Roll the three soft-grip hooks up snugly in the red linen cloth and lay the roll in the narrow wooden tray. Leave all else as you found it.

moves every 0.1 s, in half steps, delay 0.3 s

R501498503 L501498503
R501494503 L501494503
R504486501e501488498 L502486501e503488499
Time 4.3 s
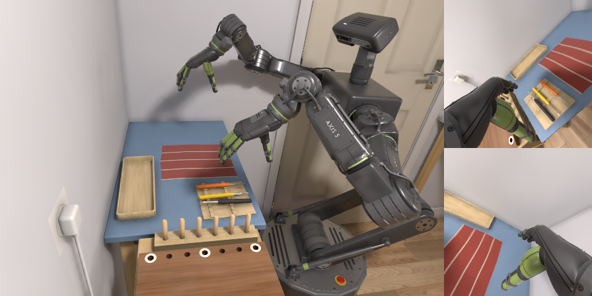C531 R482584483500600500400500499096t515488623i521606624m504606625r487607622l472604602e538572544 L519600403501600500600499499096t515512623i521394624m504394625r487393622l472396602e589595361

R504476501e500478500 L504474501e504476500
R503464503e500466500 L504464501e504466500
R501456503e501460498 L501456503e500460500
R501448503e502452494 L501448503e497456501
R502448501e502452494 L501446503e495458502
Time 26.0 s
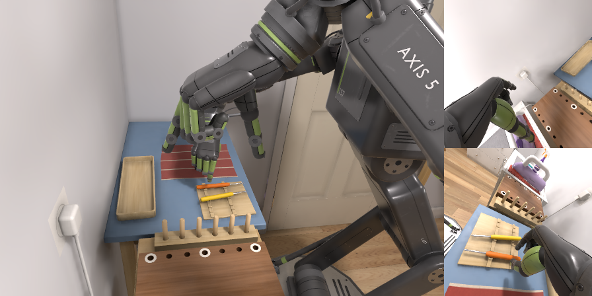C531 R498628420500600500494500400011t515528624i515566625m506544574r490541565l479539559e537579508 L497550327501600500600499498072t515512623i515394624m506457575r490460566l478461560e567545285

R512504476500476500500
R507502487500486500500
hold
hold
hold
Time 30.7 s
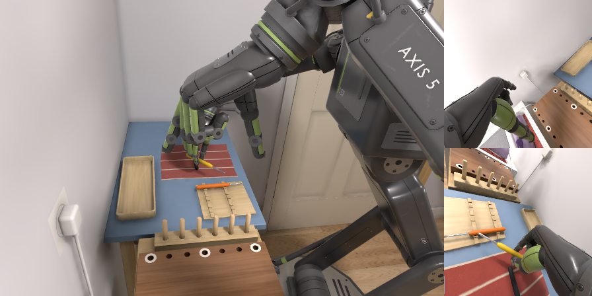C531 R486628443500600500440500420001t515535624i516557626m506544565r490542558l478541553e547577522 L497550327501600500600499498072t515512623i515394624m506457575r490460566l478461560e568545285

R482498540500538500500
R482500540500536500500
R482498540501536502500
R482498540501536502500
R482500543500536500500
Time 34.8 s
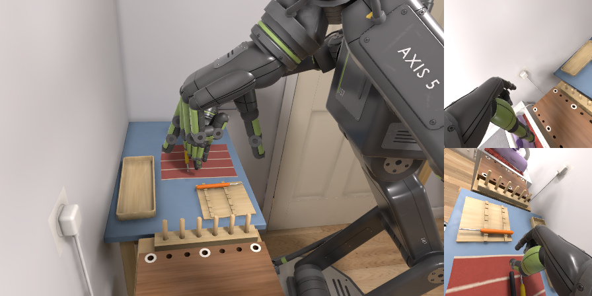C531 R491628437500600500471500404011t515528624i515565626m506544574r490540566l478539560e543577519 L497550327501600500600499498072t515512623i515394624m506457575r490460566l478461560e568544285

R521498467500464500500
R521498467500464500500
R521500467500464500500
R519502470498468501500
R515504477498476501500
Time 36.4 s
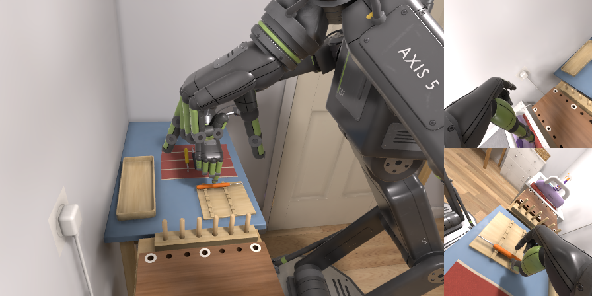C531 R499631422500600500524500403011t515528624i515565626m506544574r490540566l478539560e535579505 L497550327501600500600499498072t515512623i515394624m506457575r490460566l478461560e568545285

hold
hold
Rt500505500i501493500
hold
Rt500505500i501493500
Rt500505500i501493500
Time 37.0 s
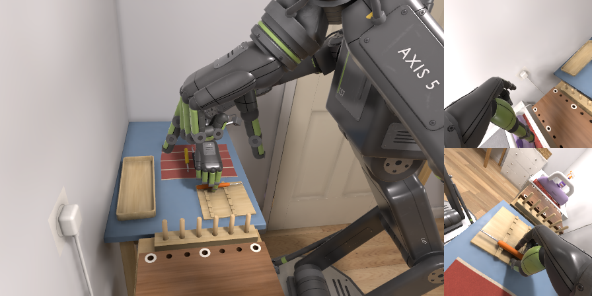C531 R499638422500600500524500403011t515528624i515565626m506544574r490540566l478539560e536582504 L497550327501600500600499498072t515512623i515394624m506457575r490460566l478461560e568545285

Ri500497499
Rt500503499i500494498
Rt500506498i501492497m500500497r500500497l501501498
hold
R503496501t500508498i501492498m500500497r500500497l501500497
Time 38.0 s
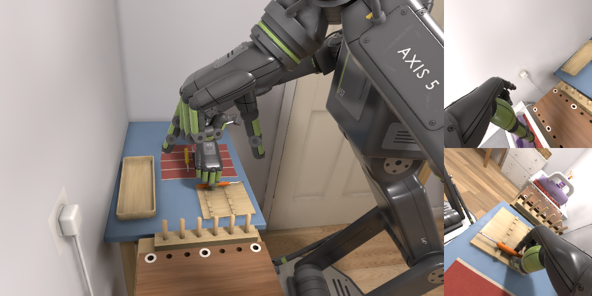C531 R499637422500600500524500403001t515535624i516556626m506544570r490540561l479539556e535581504 L497550327501600500600499498072t515512623i515394624m506457575r490460566l478461560e568545285

R477484534500532500500e512486532
R474496538500538500500e517490534
R476500537498538501500e520494530
R476498537498538501500
R478498536500538500500
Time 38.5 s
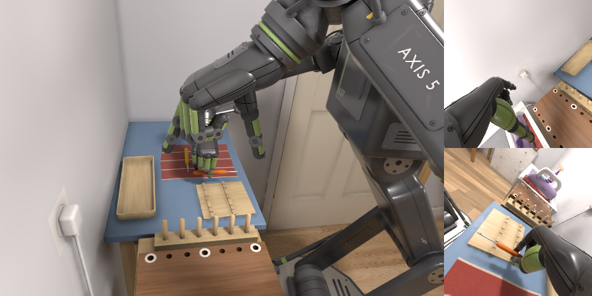C531 R495629427500600500508500400000t515535624i516556626m507544566r490541559l478540554e537577510 L497550327501600500600499498072t515512623i515394624m506457575r490460566l478461560e568545285

R478498536500538500500
R478498536500538500500
R478498536501538502500
R477498534501538502500
R477498534500538500500
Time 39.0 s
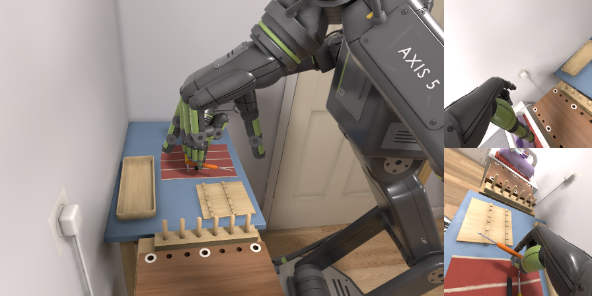C531 R488629437500600500472500404000t515535624i516556626m507544566r490541559l478540553e542576518 L497550327501600500600499498072t515512623i515394624m506457575r490460566l478461560e568544285

R477498534500538500500
R478498536501538502500
R478498536501538502500
R477498534500538500500
R477498534500538500500
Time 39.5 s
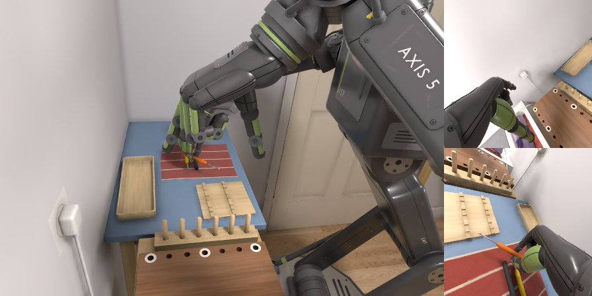C531 R482629446500600500440500420000t515535624i516556626m507544566r490541559l478540553e546576522 L497550327501600500600499498072t515512623i515394624m506457575r490460566l478461560e568544285

R478498536498538501500
R478498536501538502500
R476498537501538502500
R476498537500538500500
R476504537500536500500
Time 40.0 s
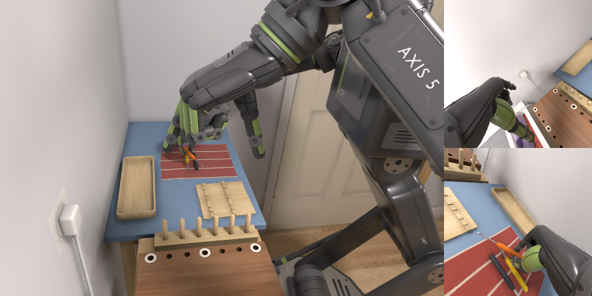C531 R475629455500600500416500446000t515535624i516556626m507544566r490541559l478540553e549577524 L497550327501600500600499498072t515512623i515394624m506457575r490460566l478461560e568544285

R475512535501534502500e495506494
R485532523500524500500
R495548512500510500500
R500544504
R501528502
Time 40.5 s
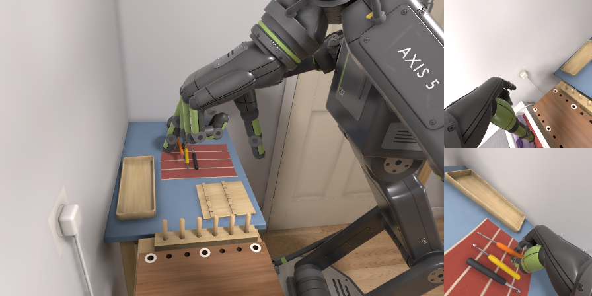C531 R468631465500600500402500478000t515535624i516556626m507544566r490541559l478540553e549578523 L497550327501600500600499498072t515512623i515394624m506457575r490460566l478461560e568545285

R503512501
hold
hold
R503498501500502500500
Rr499501499 L500500504t500495501i500505501
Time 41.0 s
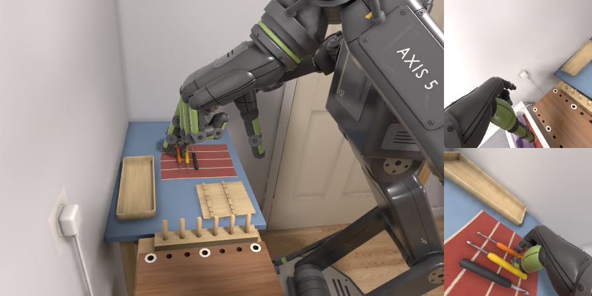C531 R467640466500600500402500482000t515535624i516556626m507544566r490541559l478540553e549582521 L497550327501600500600499498072t515512623i515394624m506457575r490460566l478461560e567545285

R500498500t501503499i501497499m500500502r500500501l500500501 L494514523500498500500t500488502i500511502
R497498499t500495500i499506500m500500505r500499504l500500502 L488530547503496501500t500487501i500514501
R498492501t500491500i499512500m500500504l501497504 L481544568504496500500t500488500i500513500
R499484503t500491500i499512499l501499505 L476554580505494502500t500490500i500511500
R501480502m500500502r500500502 L475558587505494502500t500488500i500512500
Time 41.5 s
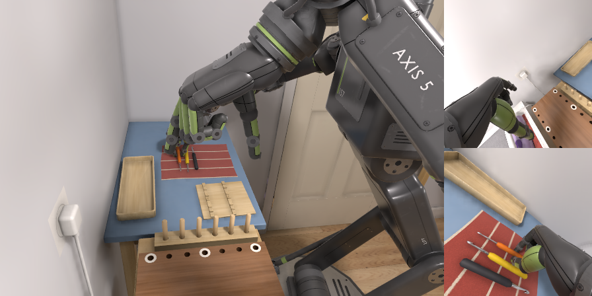C531 R467640466500600500401500483001t515534624i516556626m507544566r490541558l478541554e549582520 L496551329501600500600499499063t515507624i515401625m506457575r490460566l478461560e566546285

R503478501i500503500r500500502l500500502 L476558586505494502500t500487500i500512500
R503474501m500500502r500500502l500500501 L476556586505494502500t500490500i500512500
R501470502m500500502r500500502 L476558586505494502500t500491500i500510500
R498468505497500499500r500500502 L476558584505492502500t500491500i500505500
R496470513493500499500m499500502 L476558584505492502500t500499499i500504499m500500499
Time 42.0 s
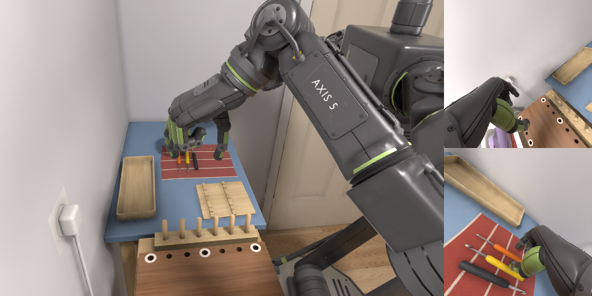C531 R466636466500600500401500483017t515525624i515569625m507544571r490540564l479539559e549581521 L489568352500600506600500505030t515485625i515423625m506457575r490460566l478461560e550556295

R489480523488502499500 L476558584505494502500t501487497i502516496m500500497r500499498l501500498
R484488531486504498500m500500501 L476558584505494502500t500496499i500504499m500500499r500499500l501500500e458534562
R483494533486504498500 L476558584505494502500t501486497i501510497m500500498r500500498l501500498e461532565
R483496533484504499500 L474558585505494502500t499504501i498492502m500500502r500500501l500500501e465534567
R484498531483504497500 L476560584505494502500
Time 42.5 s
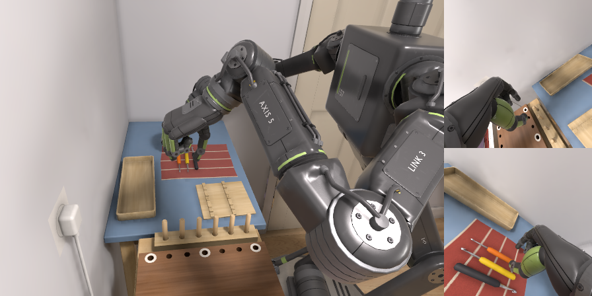C531 R465630469501600495401500484017t515524624i515569625m506544574r490540566l479539560e549578523 L482583373499599510599500510015t515476624i516435624m506457573r490460565l478461559e538565307

R484498531483504497500 L477558583505494502500
R484496531484504499500 L476558582505494502500t500503501r500500501
R488496529486504498500 L475558582505492502500
R490496521488502499500 L475558582505492502500i500499500
R492496515493502499500 L476558582505494502500
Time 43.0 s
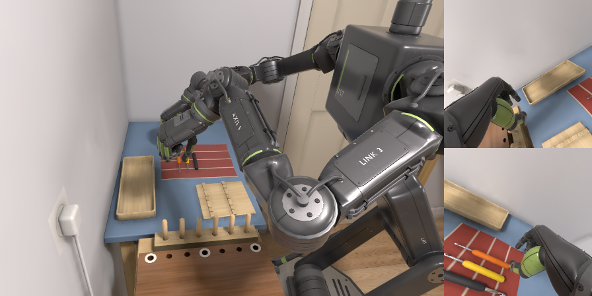C531 R459629478502598478401500488017t515524624i515569625m507543574r490540566l479539560e551576526 L475601399498599515599500517015t515475624i515432625m506457575r490459566l479461560e528576330

R496498506 L479556578505496502500e492516573
R499498498498500501500 L481554573504496503500e494512572
R503498496 L483550565504496503500e497512569
L488548560
L491540552
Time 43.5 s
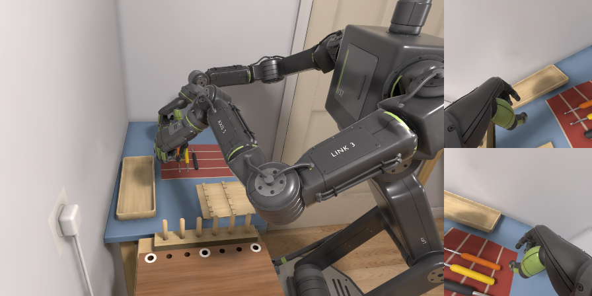C531 R457629482503596471400500490017t515524624i515569625m507543574r490540566l479539560e551576526 L468616420497598519598499522016t515475624i515431625m506457575r490460566l479461560e526581347

R502496499 L494532541
L497518521
hold
hold
L503496496
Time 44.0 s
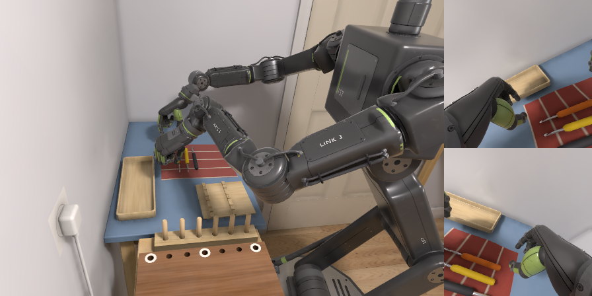C531 R457629482503596470401500490017t515524624i515569625m507543574r490540566l479539560e551576526 L465628436495598520597500523016t515475624i515431625m506457575r490460566l479461560e526584363

hold
hold
R503498496 L504496498
R504498494 L503494496
hold
hold
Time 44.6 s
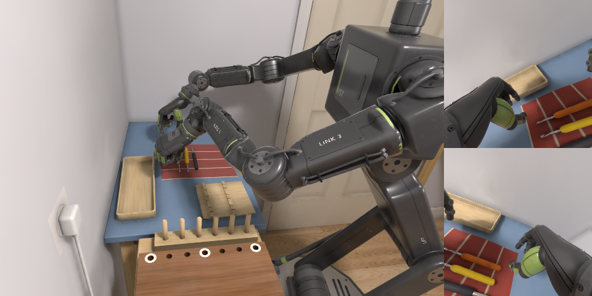C531 R457629482503596471401500490017t515524624i515569625m507543574r490540566l479539560e551576526 L464629437495598520597500524016t515475624i515431625m506457575r490460566l479461560e527584364

hold
L505504502497488499500
L506510504495478498500e496486536
L506512508494472496500e491476545
L503510505494470496500e491474549
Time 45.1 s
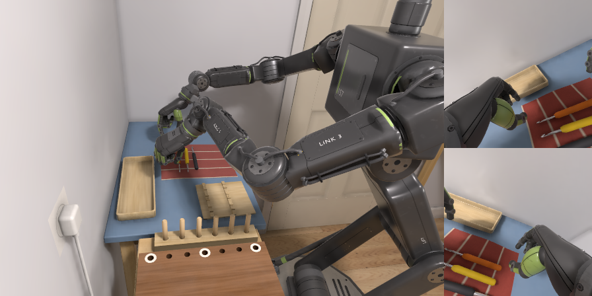C531 R457629482503596471401500490017t515524624i515569625m507543574r490540566l479539560e551576526 L464629437495598520597500525016t515475624i515431625m506457575r490460566l479461560e527584364

L505514506493468495500e496474554
L505512506494468496500e499474559
L505512506494470496500e502474562
L505514506494470496500e506474564
L504520503495478498500e509480554
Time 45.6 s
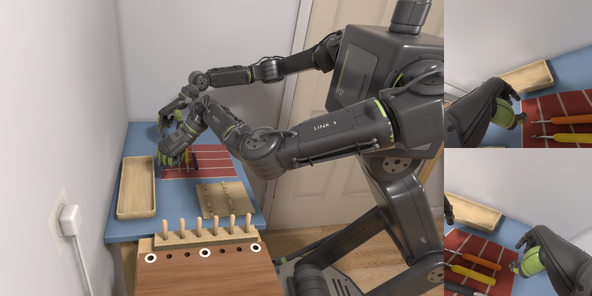C531 R457629482503596471401500490017t515524624i515569625m507543574r490540566l479539560e551576526 L465633439494599512586499550016t515475624i515431625m506457575r490460566l479461560e525579375

L503526501497490499500
L501524497
L504520495
L503510496500500500500
hold
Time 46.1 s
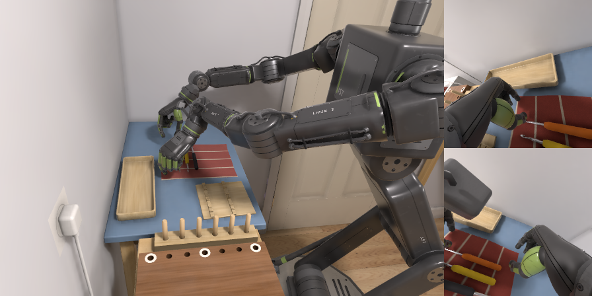C531 R457629482503596471401500490017t515524624i515569625m507543574r490540566l479539560e551576526 L466639440495600507575499566016t515475624i515431625m506457575r490460566l479461560e527574388

hold
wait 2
L504502500t500495500i500504500
L507504501
L507504501t500495500i500504500
L507504501t500495500i500505500
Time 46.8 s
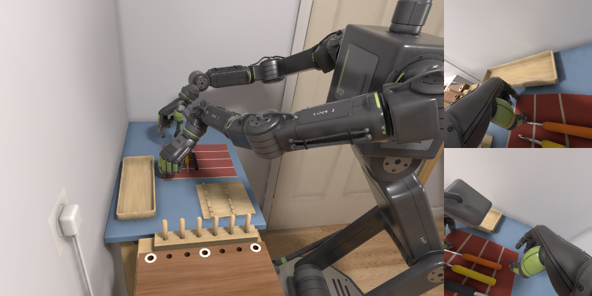C531 R457629482503596471401500490017t515524624i515569625m507543574r490540566l479539560e551576526 L466641440495600507575499566016t515475624i515431625m506457575r490460566l479461560e528575389

L507504501
L507504501t501496500i501505500
L506504499t501495500i501505500
L508504498t501495500i501505500
L509504500t501495500i500505500
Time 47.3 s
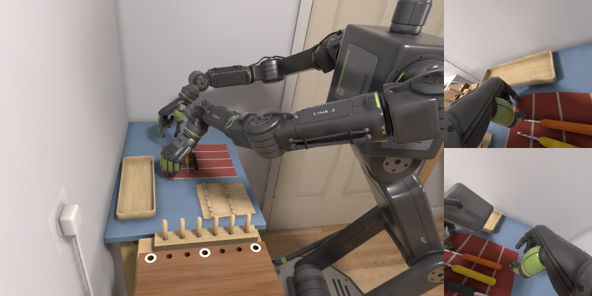C531 R457629482503596471401500490017t515524624i515569625m507543574r490540566l479539560e551576526 L467641441495600507575499566007t514470624i515437625m506457575r490460566l479461560e528575390

Lt500495500i500505500
L506504499t500495500i500505500
Lt500495500i501505500
Lt500494500i501506499
Lt500493499i501506498
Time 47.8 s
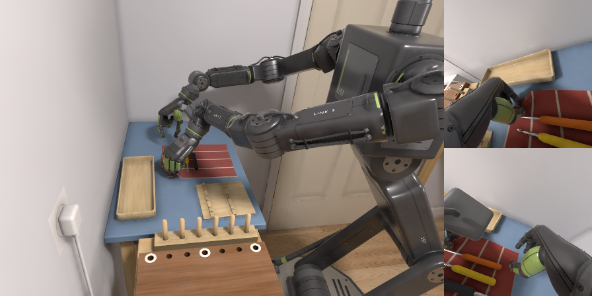C531 R457629482503596471401500490017t515524624i515569625m507543574r490540566l479539560e551576526 L468641442495600507575500566000t515463625i516444626m506457575r490460566l479461560e529576390

Lt500495498i501505498
L503504496t501491497i502510497m500500498r500500498l500500499
L503496496501498502500t501487495i502515495m500500497r500500497l501500497
L504488495503498505500t501485495i502516495m500500497
L504484495510496511500m500500497r500500497l501499497
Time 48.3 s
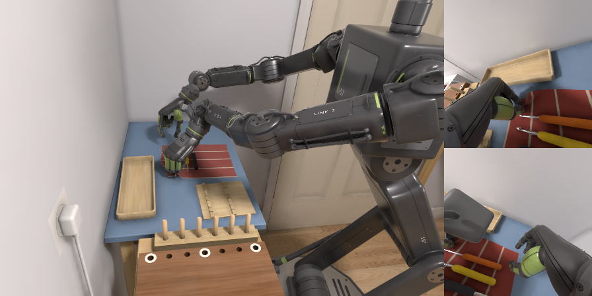C531 R457629482503596471401500490017t515524624i515569625m507543574r490540566l479539560e551576526 L468640442495600507575499566000t515460625i516446626m506457575r490460566l479461560e529576390

L508486494518492518500m500500497r500500497
L507488492521490523500m500500497r500500497l500500498
L510490493521492523500m500500497r500500497l500500498
L509492495523492522500m500500497l500500498e499516462
L506492495523490524500m500500497r500499497l500499498
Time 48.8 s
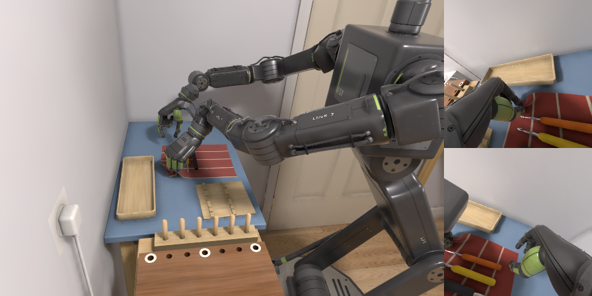C531 R457629482503596471401500490017t515524624i515569625m507543574r490540566l479539560e551576526 L468638442484597516572501569000t515462625i516448626m506457569r490460561l479460556e527579381

L506492495521490523500m500500497l500499498
L509492495521492523500l500499498
L507492496520492521500m500499498r500499498
L506494495515494517500l500499499
L504496495510496511500m500499499r499499499
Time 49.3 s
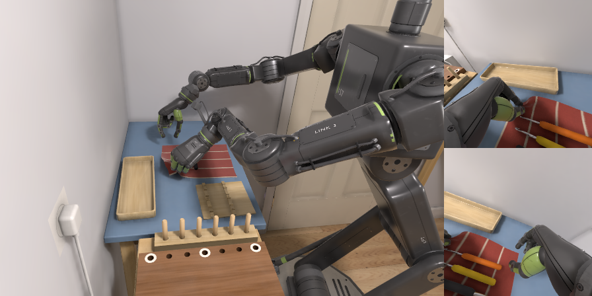C531 R457629482503596471401500490017t515524624i515569625m507543574r490540566l479539560e551576526 L469636441464588531566501575000t515462625i516448626m507457565r490459558l478459553e528583374

Lm500499499r499498499
hold
Lr500499500
hold
hold
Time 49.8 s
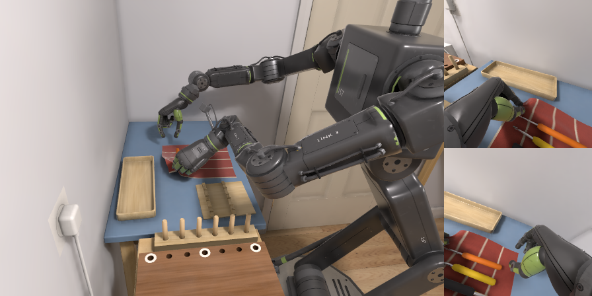C531 R457629482503596471401500490017t515524624i515569625m507543574r490540566l479539560e551576526 L470635441452579539563500578000t515462625i516448626m506455563r490458556l478458551e529587370

R503500496505510497500
R504506495512520496500
R504506494514526497500
R504508494514530497500
R504508494515530499500
R504508494517528498500e484506481
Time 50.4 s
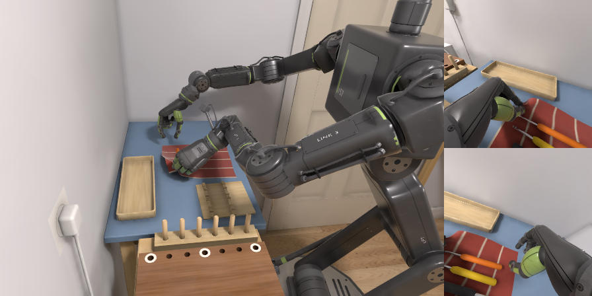C531 R457630482502597474400501497017t515524624i515569625m507543574r490540566l479539560e551576526 L470635441452579539563500578000t515462625i516448626m506455563r490457556l478458551e529587370

R504508494516528496500
R501506493514530497500
R504510494514530497500
R504510494514528497500
R502516495513522498500
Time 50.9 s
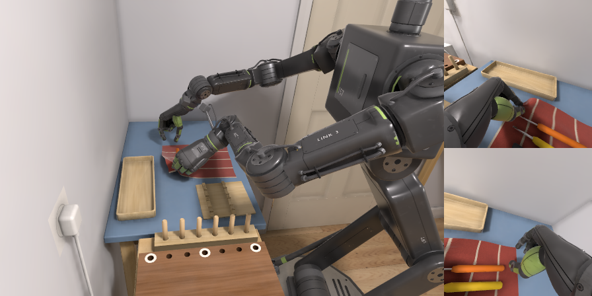C531 R458633481500599489404503527017t515524624i515569625m507543574r490540566l479539560e547579520 L470635441452579539563500578000t515462625i516448626m506455563r490457556l478458551e529587370

R502524495508514498500
R504526498
R502520499502502499500
R502510499
hold
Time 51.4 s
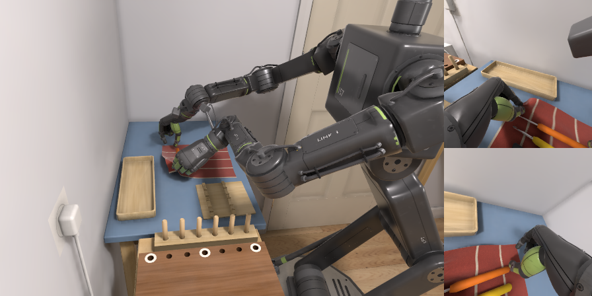C531 R458639480501600499411501546017t515524624i515569625m507543574r490540566l479539560e544583513 L470635441452579539563500578000t515462625i516448626m506455563r490457556l478458551e529587370

hold
Rt500501500i499500500
R504504495t500505500i500496500
R506504495
R509504495i500495500
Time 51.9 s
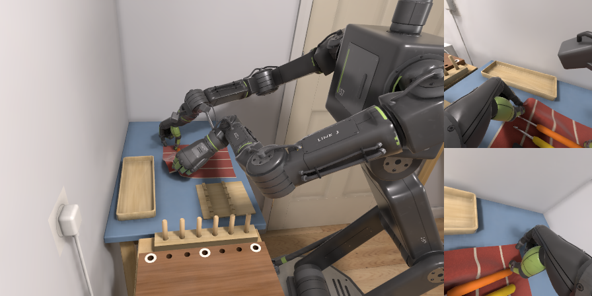C531 R458640481500600500411500546016t515525624i515568625m507543574r490540566l479539560e543584513 L470635441452579539563500578000t515462625i516448626m506455563r490457556l478458551e529587370

R509504495t500504500i500495500
R509504495t500504500i500495500
R511504495t500504500i501494500
R511504495t500504500i501494500
R511504495t500504500i501493500
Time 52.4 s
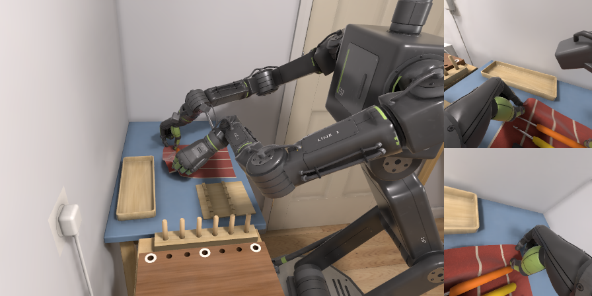C531 R458640480500600500411500546009t515530624i515565626m507543574r490540566l479539560e544584513 L470635441452579539563500578000t515462625i516448626m506455563r490457556l478458551e529587370

Rt500504500i501493500
R509504495t500504500i501493499
R509506495t500504500i501492499
Rt500504500i501493499
R507504496t500504500i501494499
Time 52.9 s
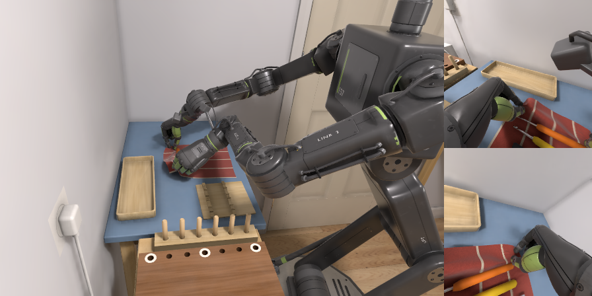C531 R459640479500600500411500546000t515536624i516557626m507544574r490540566l479539560e544584513 L470635441452579539563500578000t515462625i516448626m506455563r490457556l478458551e529587370

Rt500505500i501495498
Rt500505500
R504502500500500500500t500506500
R504496500498500501500
R507488501495500503500t501507497i501491497r500500499l500500499
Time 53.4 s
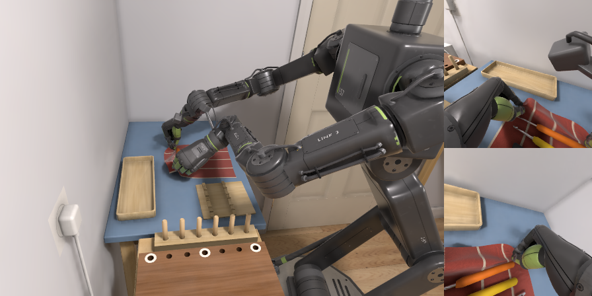C531 R460640479500600500411500546000t515541625i517551625m506544574r490540566l479539560e544584513 L470635441452579539563500578000t515462625i516448626m506455563r490457556l478458551e529587370

R505484502487502509500t502514495i502487495m500500497r500500497l500500498
R506484504478504514500t502518494i503485494l501500497
R509486504472506516500m500500497r500500497e533498535
R507486505471506517500t502517495m500500497r500500497l501501497
R507488505471506517500m500500497r500500497
